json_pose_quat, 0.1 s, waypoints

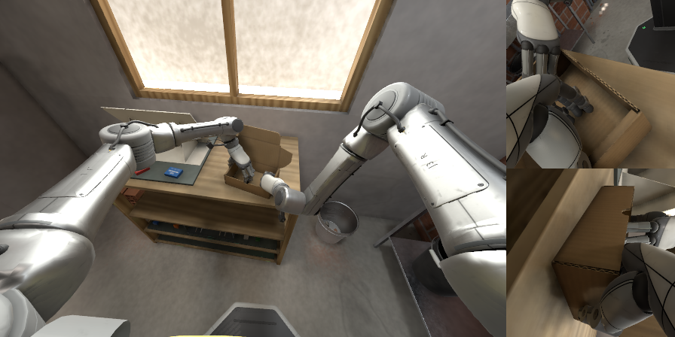R 637 -67 812, 71 -38 -59, 47 89 0, 6, tips 18 44 133, 25 65 135, 7 67 135, -11 68 131. L 685 108 807, 11 13 -99, 56 81 17, 95, tips 10 5 133, 25 -104 136, 5 -109 134, -11 -102 132. Base. Head 3 45. Camera 137 5 1394, 71 4 -71, 6 -100 0
{"right": {"position": [0.637, -0.067, 0.812], "rotation": [0.440, 0.213, 0.865, -0.110], "gripper": 0.006, "thumb": [0.018, 0.044, 0.133], "index": [0.025, 0.065, 0.135], "middle": [0.007, 0.067, 0.135], "ring": [-0.011, 0.068, 0.131]}, "left": {"position": [0.685, 0.108, 0.807], "rotation": [0.031, 0.296, 0.951, 0.081], "gripper": 0.095, "thumb": [0.010, 0.005, 0.133], "index": [0.025, -0.104, 0.136], "middle": [0.005, -0.109, 0.134], "ring": [-0.011, -0.102, 0.132]}, "base": [0.000, 0.000, 0.000], "head": [0.058, 0.780]}

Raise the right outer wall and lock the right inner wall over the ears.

{"right": {"position": [0.643, -0.068, 0.811], "rotation": [0.441, 0.202, 0.868, -0.102], "gripper": 0.000, "thumb": [0.018, 0.056, 0.129], "index": [0.024, 0.062, 0.133], "middle": [0.006, 0.064, 0.134], "ring": [-0.012, 0.066, 0.130]}, "left": {"position": [0.683, 0.109, 0.802], "rotation": [0.030, 0.300, 0.949, 0.092], "gripper": 0.092, "thumb": [0.010, 0.001, 0.134], "index": [0.025, -0.103, 0.136], "middle": [0.006, -0.110, 0.135]}, "head": [0.052, 0.781]}
